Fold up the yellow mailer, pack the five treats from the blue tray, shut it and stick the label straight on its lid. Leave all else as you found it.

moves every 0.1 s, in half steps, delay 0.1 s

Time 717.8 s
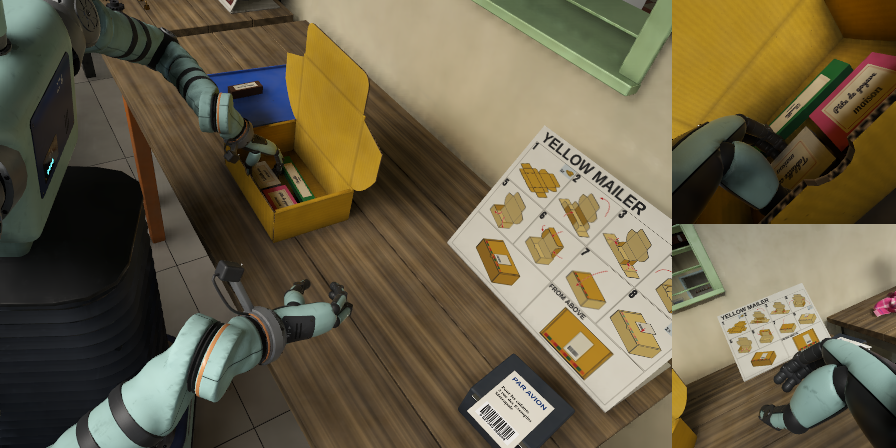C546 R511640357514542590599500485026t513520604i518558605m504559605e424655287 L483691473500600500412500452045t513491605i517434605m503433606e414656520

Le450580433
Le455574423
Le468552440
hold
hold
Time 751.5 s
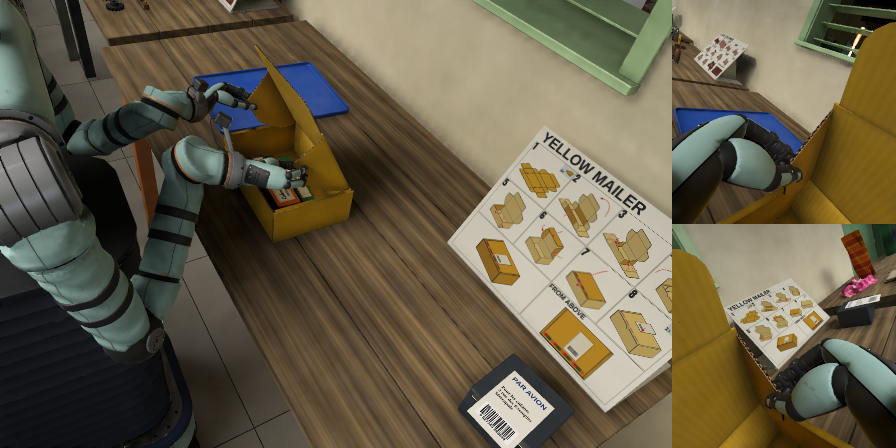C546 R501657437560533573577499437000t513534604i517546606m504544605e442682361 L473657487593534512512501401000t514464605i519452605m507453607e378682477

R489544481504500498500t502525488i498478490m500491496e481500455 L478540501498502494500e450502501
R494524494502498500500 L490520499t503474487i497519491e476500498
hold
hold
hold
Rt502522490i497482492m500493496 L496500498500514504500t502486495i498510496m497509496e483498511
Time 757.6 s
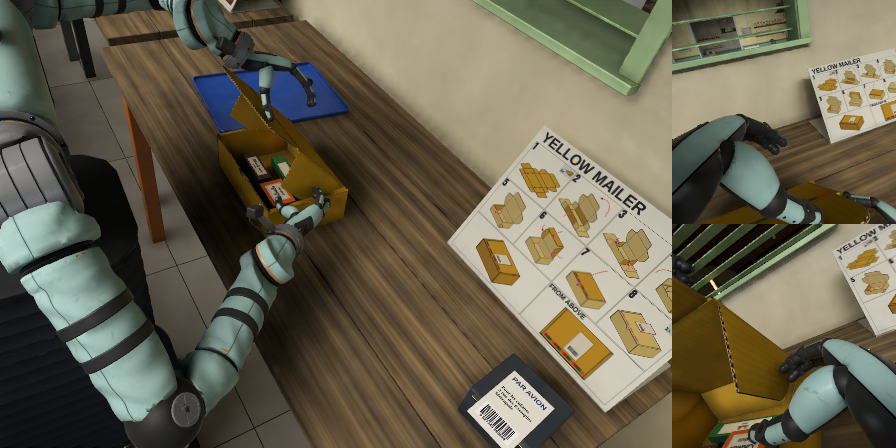C546 R502671435474524593594486530060t513503605i518575605m503575605e465658319 L496630448540580456417511446070t513502604i518420605m504419605e424611519

R496510502i499500500 L476516494504494502500
R496510502 L459536487508490505500t499501500
R498508502t498500500m499500500 L455550481510492503500
L461554481510494499500
L475554486514492497500
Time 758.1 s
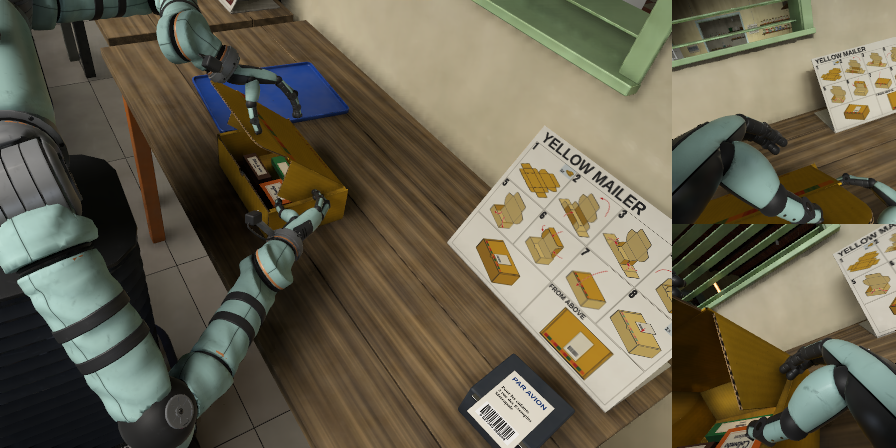C546 R502673435474523594594484530059t516504605i517576605m506576605e464660320 L488639445541583463420514442069t513501605i518420605m504419605e426616517

Rt495499499 L486554495518490495500t498502500e512542473
L500552502521490491500e504560472
Rt495499499m497499500 L512548507519490489500t496501500e498568476
Rt494499500 L521540513515494491500t495500499e493558484
Rm496499501 L529534518510498497500t495498499e488542493
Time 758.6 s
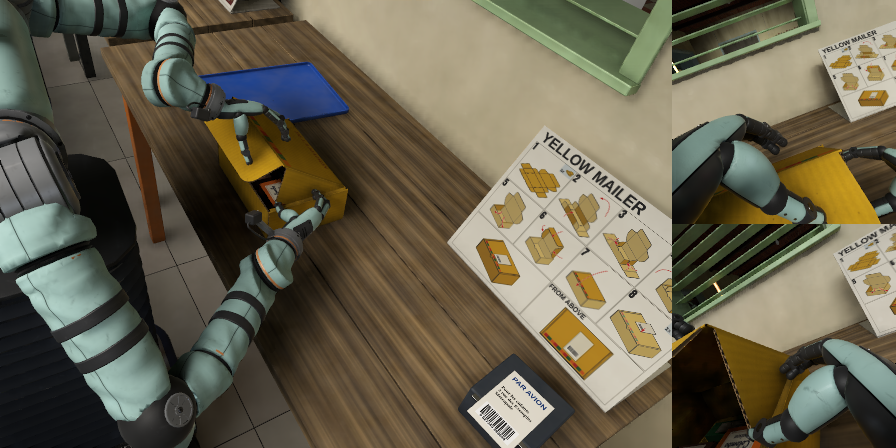C546 R502673435474524594594484530060t515503604i517576605m506576605e464660320 L487652445549585479426528438073t514505605i518420605m504419605e426630510

Rt493499500 L531526518504502504500e488522499
Rt493499499m496498501 L531520518497506512500t495495500e493500508
Rt493499499m495498500 L529516518493508518500t495495501e497482514
L525510516491510519500t495494501
Rt493498499m495498500 L517504511493508512500
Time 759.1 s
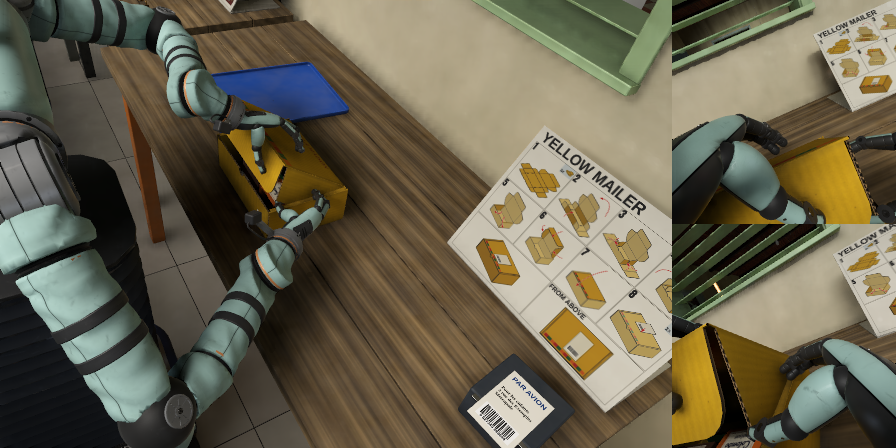C546 R502672435474523594594484530060t514504605i517576605m505576605e464660320 L494658448541588477422521441074t514505604i518420605m504419605e425631512

Lt495491501
Rt493498499 Lt495490501
Lt496489501
Rt492498499m495498500 Lt496489501
Lt496489501
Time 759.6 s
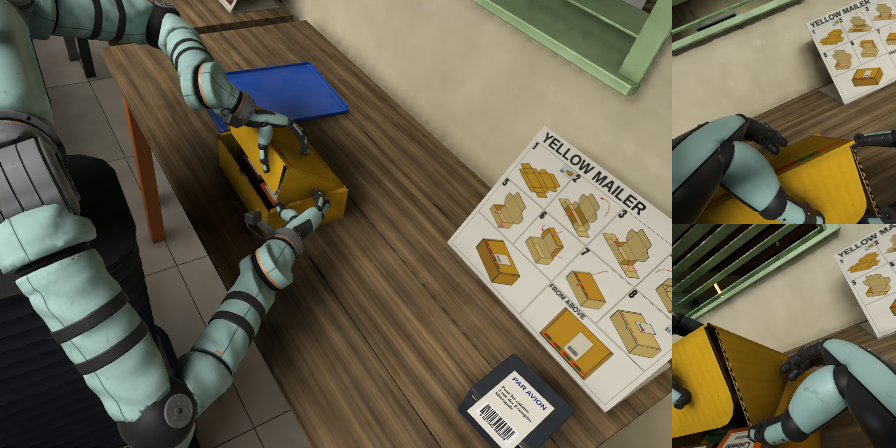C546 R502672435474523594594484530060t514504604i517576605m504576605e464660320 L495659449535589473419514443073t513505604i518420605m504419605e425629513

hold
hold
Rm496497500 Lt496491501
hold
R500508502496498502500 L502498506t495493501i500498500m500498500
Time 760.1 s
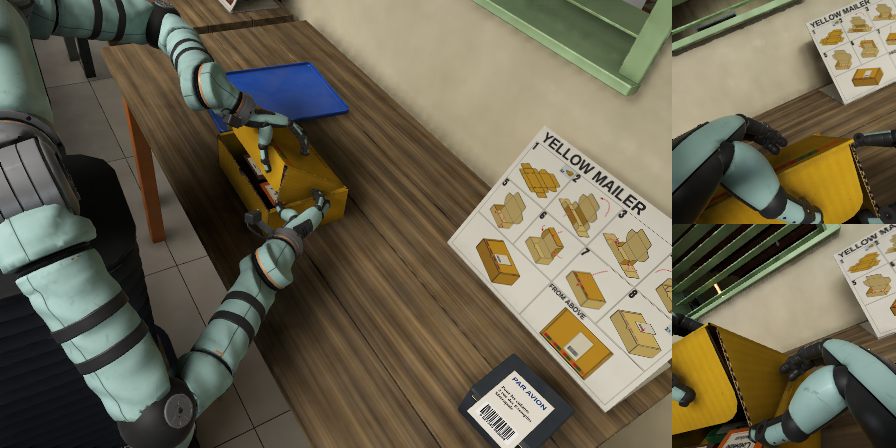C546 R502672435474523594594484530060t513504604i517576605m503576605e464660320 L495659449535589473419515443070t513502604i518420605m504419605e425629513

R500506500494490506500t492497499 L500498504t495494501
R502502498491484511500 L498498502500502500500t495495501
R504500498489484513500i501499500 L496498502
R504500496489480511500 L496498502500502498500t498496501
R506500494490472507500t496499499 L498500502t498497501
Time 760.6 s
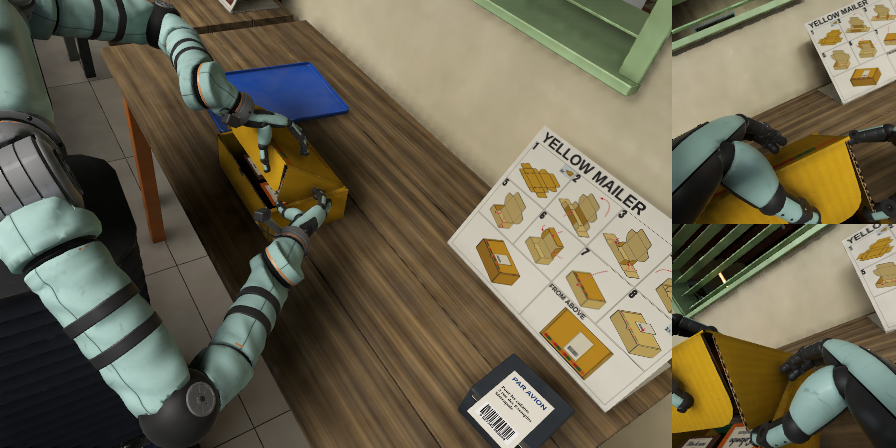C546 R503671435465525590592491539062t510502604i517576605m503576605e473651319 L495659448535589472419514444071t511501605i518418605m504418605e424629513

R506502494492470503500t497500500m496496501 L496506504504498494500t499497500
R502504496494482502500t498500500 L490516501511492485500t499497500
R498504498t499501500 L486524499513488479500t500497500
Rt503501501m496496500 L484526497511488479500t500497500
Rt505501501 L486526497507492484500t501497500m499501500e487544483
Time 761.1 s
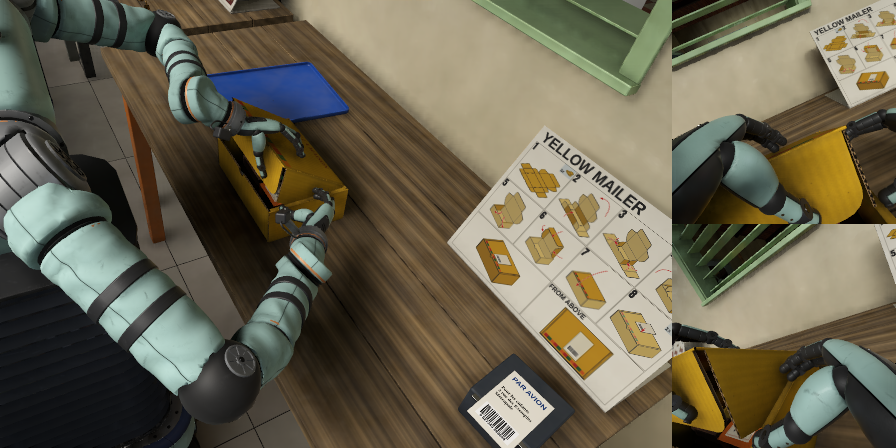C546 R504671433449528581584494555062t508501604i518575605m503577606e483638320 L493662448545587479423526441073t511502605i518418605m504416605e423635511

L490522497500500498500t501498500e486530493
Rt503501500m496495499 L494516498495506512500e490512501
L498512498491508517500t502497501m498505501e495496508
R498496498496502502500m497494499 L495510492493506516500m498507501e504494502
R499478492494504502500 L478508473505502510500t502496501m498508501e512512477
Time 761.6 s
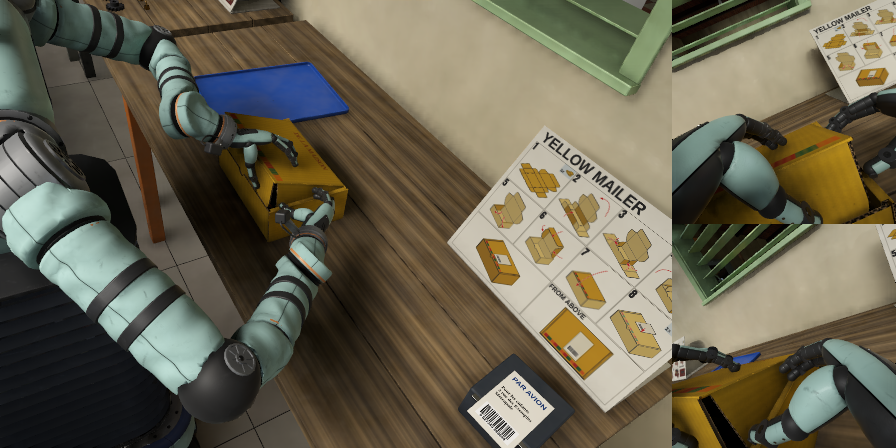C546 R504671433449528581583494555061t513503605i518575605m503577606e483637321 L490667446544587479423525442077t511505604i518418605m504412604e421641509

R497464484490508501500 L463508458514500507500m499509501e515528457
R493462478484514497500m501501500 L456510461516500507500t501501500m499508501e509530458
R487470477480518495500m503504500 L462518475515500509500t500503500m500509501e504526466
R485472479480520495500 L475524486515498511500e502518472
R487474479480520495500 L488524495513498509500e503512480
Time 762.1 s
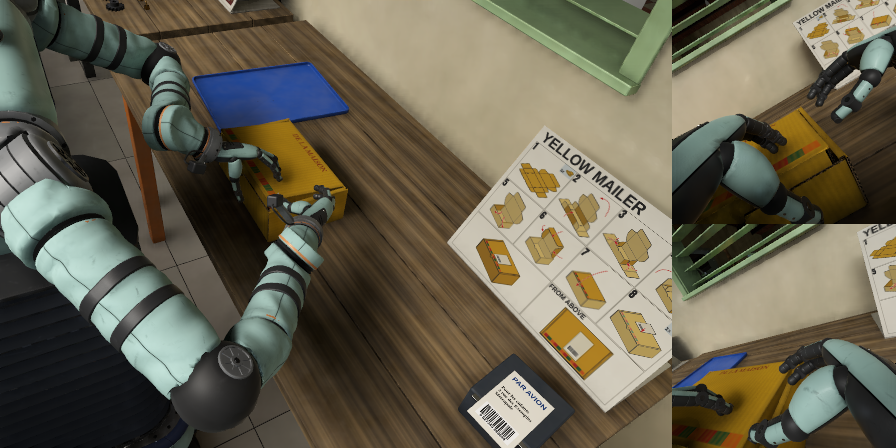C546 R503664428460540582590499544059t513503605i518575605m502574605e482626313 L481671438536593490420525445073t513503605i518418605m503419605e423648499

R489476479480520493500 L494518498
R491480483482516495500 L498510500m500503500
R495488492490508497500 Lm500502500
hold
Lm500501501
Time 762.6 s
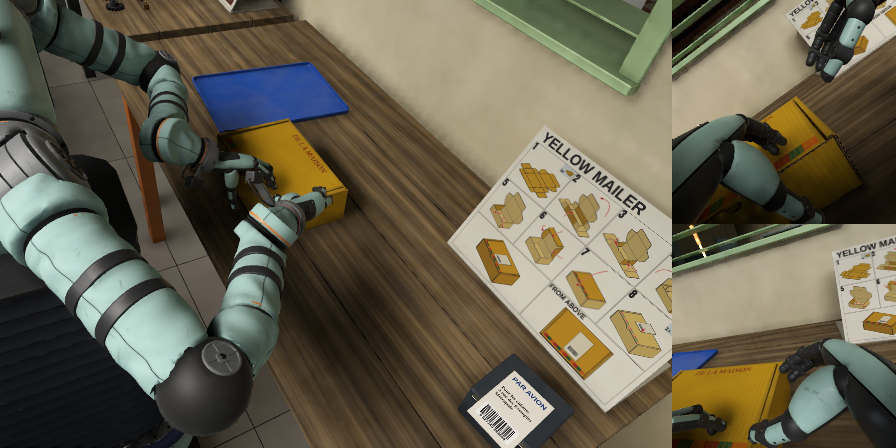C546 R502660424473553581595500531060t513503605i518575605m503575605e482620310 L480674438534594495420526446073t513504605i518418605m503420605e423649498

hold
Lm500500501
hold
R496498502 Lm501499500
R496498504
Lm501498500
hold
Lm500498500
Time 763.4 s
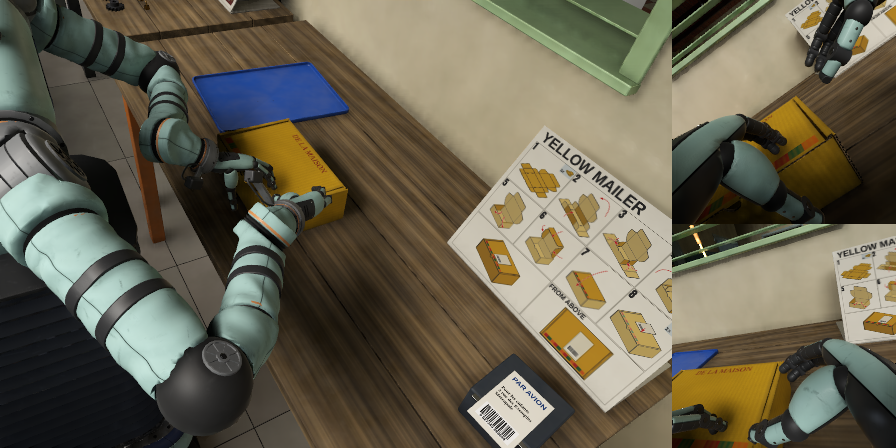C546 R502660424473553581595500532060t513503605i518575605m503575605e482621310 L480675438534594495420526446074t513504605i518418605m504418605e423649498

Rt500501500i500498500m500498500 L498498502i500501500m500501500
R502492504495504490500t500507500i500492500m500493500 L502478504500502502500t500495499i500507500m499508500
R505488512487506477500t500512500i500487500m500488500 L505452510500504502500t500490499i500512500m499512500
R507486516484508471500t500511500i500487500m500488500 L512448533500514500500i500511500m500512500
R507486516482508469500t500511500i500495500m500493500e520506527 L520458559502526500500t500490500i500511500m500510500e492420586
R505486516482508469500t500503500i500496500m500495500e520508529 L523466574502532500500t500495500i500505500m500505500e476410599
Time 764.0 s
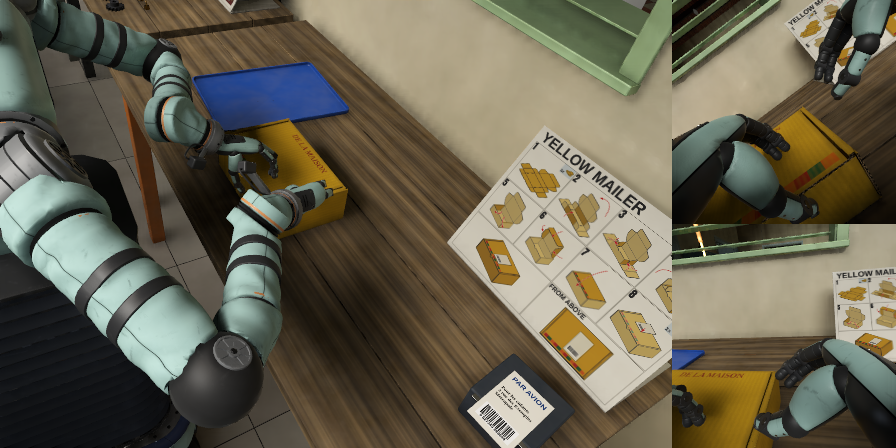C546 R504658426487564576595486528037t513514605i518562605m503564605e484622313 L483667443532594493416525453053t513495604i518429605m503430605e424644503

R505488516482508469500t500503500e518514529 L523468576502534498500t500495500i500505500m500504500e458420591
R507488516484508469500m500499500e518520533 L523468574502534498500t500496500
R507488516484508469500t500506499i499496499m500498500e518520535 L523470574502534500500t500496500
R507488516484508469500t500501500i499500500m500501500 L523472576502536500500i500502500m500501500
R507488514484508469500t500504499i500497500m500498500 L525470576502536500500t500499500i499500500
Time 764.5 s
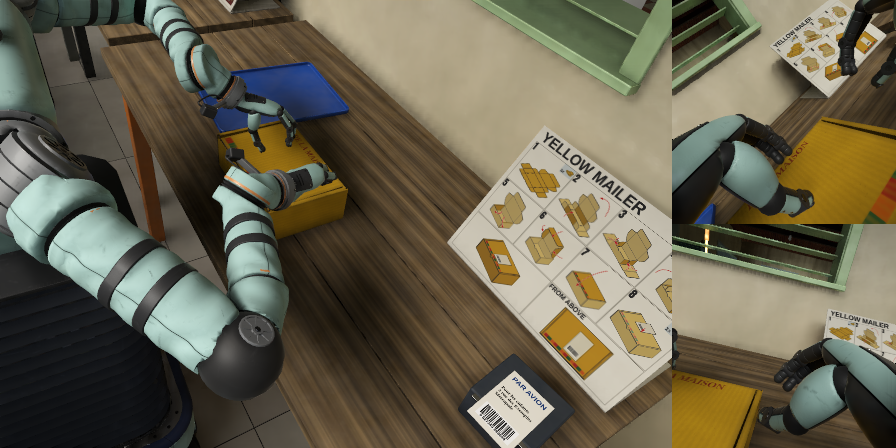C546 R507656430513575565589462525027t513519604i518559605m503560605e489626322 L490659463529595485405526483040t513488604i518435606m504435605e413623525

R507488516482508469500t500499500i500501500m500500501 L525470576502534500500t500498500
R507490516482508469500m500499500 L523470576502534498500t500499500i500499500
R507490514484508469500 L523472576502536498500
R507490514484508469500 L523472572502534500500
R507490514484508469500e509518543 L517476549502520498500
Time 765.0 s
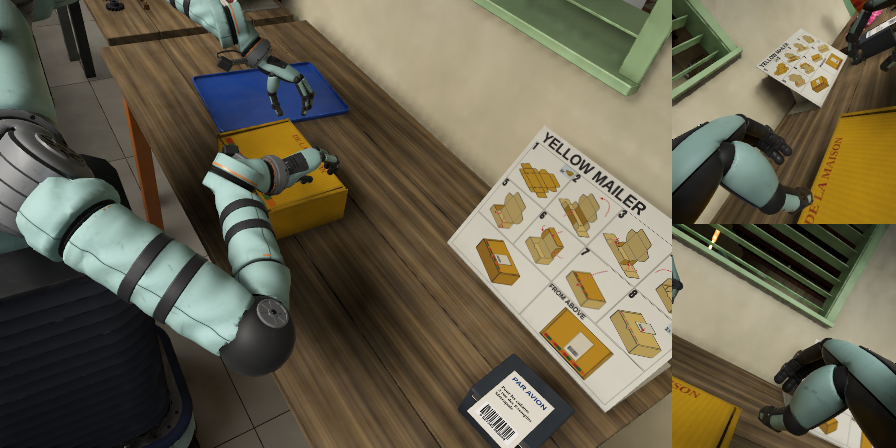C546 R511654434541576551577441526027t513519604i517559605m503559605e492632332 L496652483522595479405526516039t513486604i518435606m503436605e402607534

R507490514484508469500e509514543 L507486518
R507492514484508471500e505516540 L500496502500502500500
R507490514484508471500e506514538
R503492510489506479500e504508526
hold
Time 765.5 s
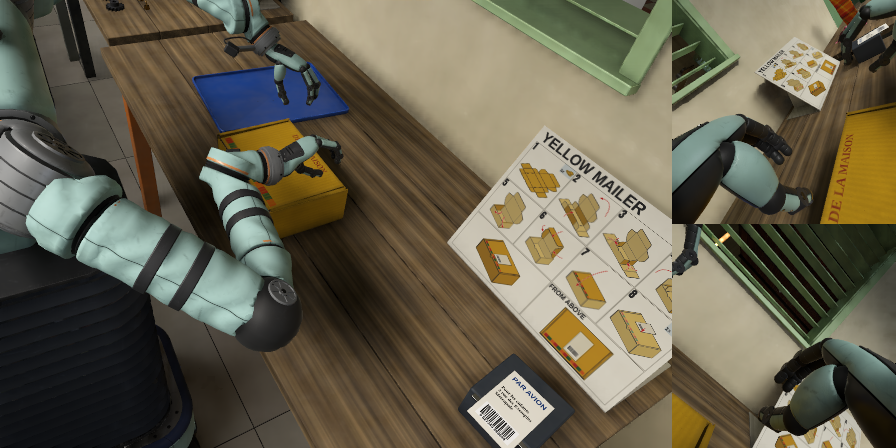C546 R514651438565567535559426531028t513519604i517559605m503559605e494637344 L498650488522595478406527522039t513486604i518435606m503436605e401602534

hold
hold
R500498498500500500500
hold
B499497501
B498490502
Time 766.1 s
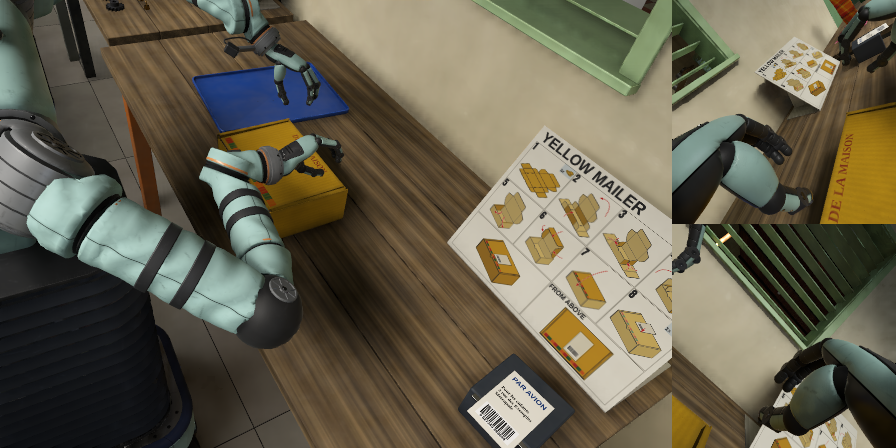C546 R514652439566567535559426532028t513519604i517559605m503559605e494637343 L498650488522595478406527522039t513486604i518435606m503436605e401602534

B497481504
B495473506
B493465507
R498496494 B492457508
B491451510
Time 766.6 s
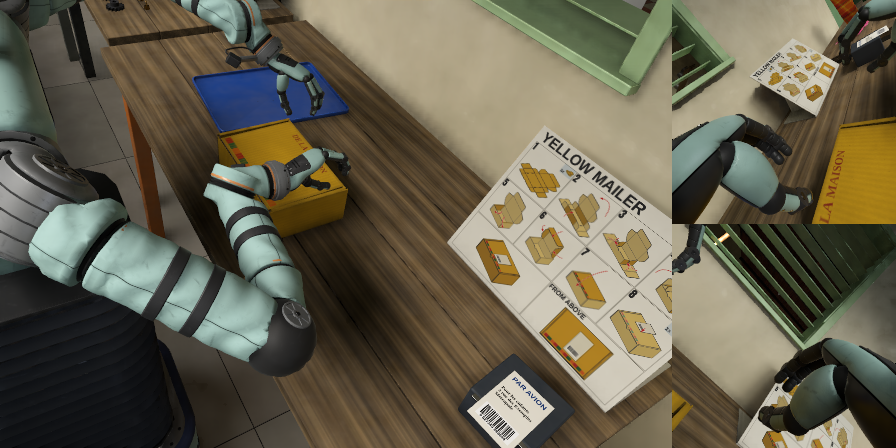C546 R519651425565567536558426533028t513519604i517559605m503559605e500637330 L501650475522595478406527520039t513486604i518435606m503436605e404602518

B490446511
B490441512
B489437513
B488435513
B488433513
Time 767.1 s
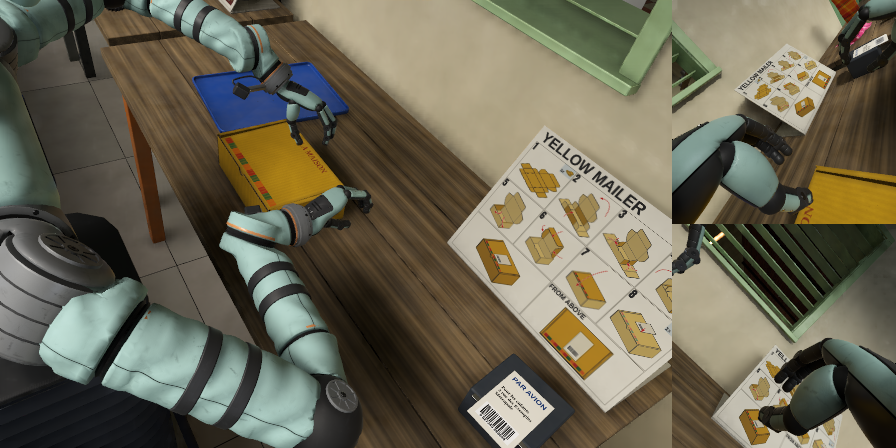C546 R528651400563567539557426536028t513519604i517559605m503559605e515637304 L509650448523595479405527515039t513486604i518435606m503436605e409602487

B488432513
B488434513
B488435513
B489438513
B490442512
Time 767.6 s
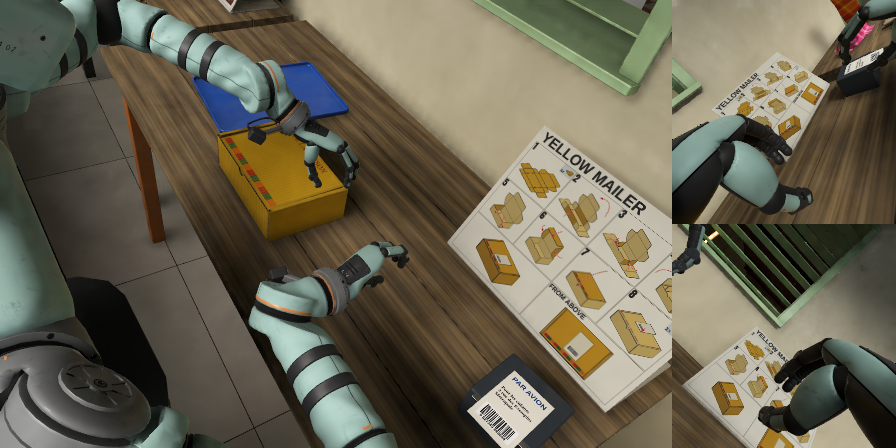C546 R540651372561567543555426538028t513519604i517559605m503559605e532637276 L518650419524595481404527510039t513486604i518435606m503436605e417602453

B490447510
B491453509
B493460508
B494467507
B495474505
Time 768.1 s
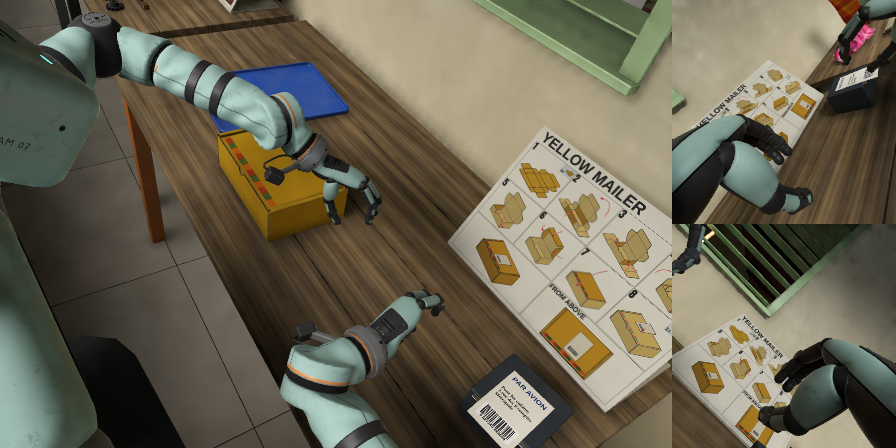C546 R550651353559567545554426540028t513519604i517559605m503559605e544637257 L526650400525595482404526507039t513486604i518435606m503436605e423602431

B497483504
B499492502
hold
hold
hold
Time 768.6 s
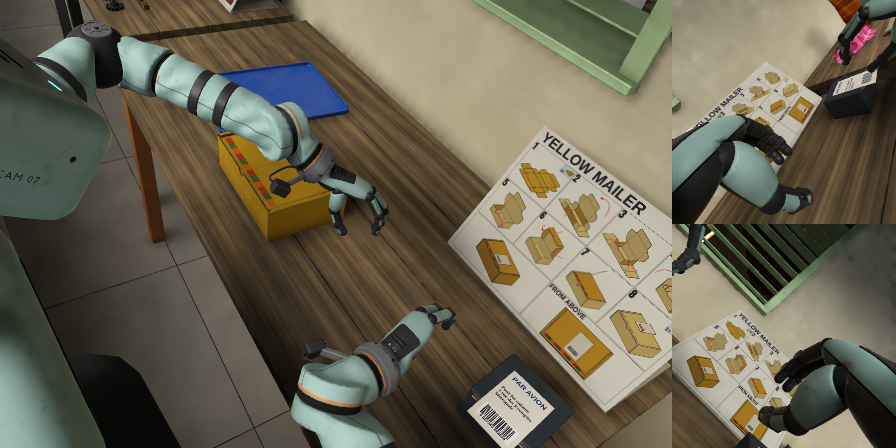C546 R551651351559567545553426541028t513519604i517559605m503559605e546637254 L527650397525595482404527506039t513486604i518435606m503436605e424602427

hold
R503498488
R519502457504500494500
R535506424509500489500e499466416
R542508411511500487500e494456403
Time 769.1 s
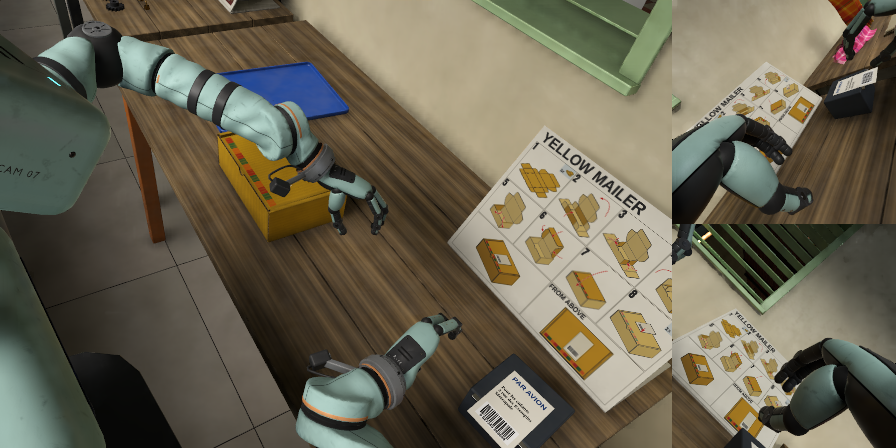C546 R555652342562563547550422538028t513519604i517559605m503559605e546634244 L527650397525595482404527506039t513486604i518435606m503436605e424602427

R544510407511500487500e486456407
R544510407511500487500e481454415
R542508415509500487500
R523504449505500492500
R507500484
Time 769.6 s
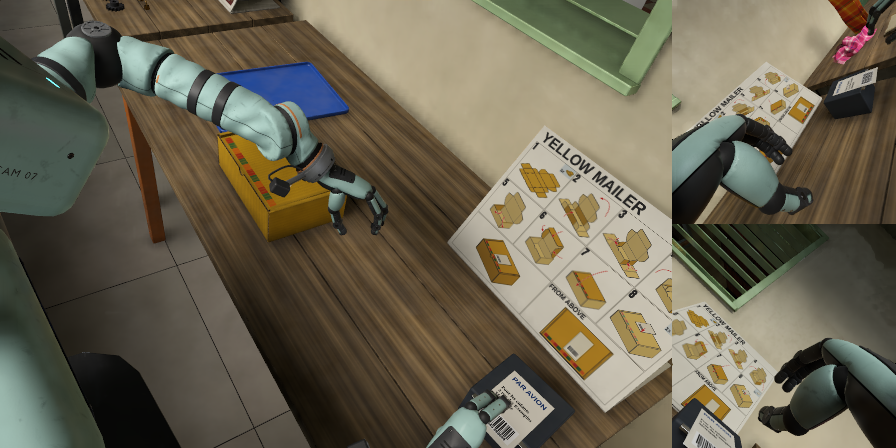C546 R566655321567552553541415532028t513519604i517559605m503559605e542623224 L527650397525595482404527506039t513486604i518435606m503436605e424602427

hold
hold
hold
hold
R498496496
hold
